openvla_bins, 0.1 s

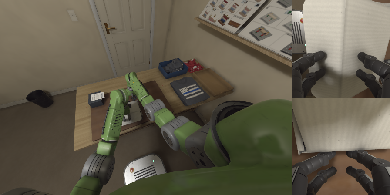R -144 20 886, -16 63 76, -93 16 -33, 18, tips 19 -17 147, 18 17 146, -18 17 147, -18 -17 146. L -148 122 716, -4 49 87, -32 -83 46, 58, tips 18 37 147, 18 -37 147, -18 -38 147, -18 37 146. Base. Camera 1588, 0 -59 -81

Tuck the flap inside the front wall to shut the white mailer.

128 128 128 128 128 128 37 128 128 128 128 128 128 128 128 128 128 128 128 127 127 130 132 127 129 118 128 128 128 128 128 128 128 128 128 128 128 128 128 128 128
